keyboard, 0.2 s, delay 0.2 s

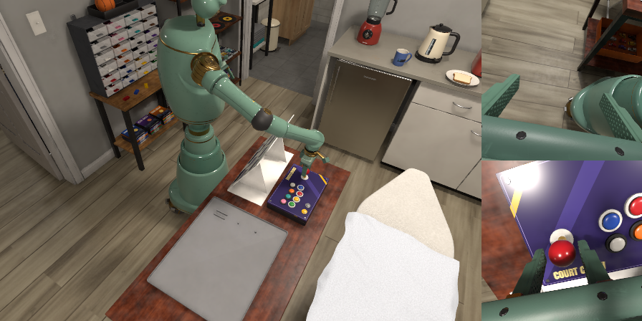R 358 1112 1047, 0 100 -1, -54 -1 -84, 45. L -56 1063 1789, 54 77 -34, -54 0 -84, 110. Base. Camera 1930, 2 71 71, 100 -3 0

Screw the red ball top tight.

R> s1 x45
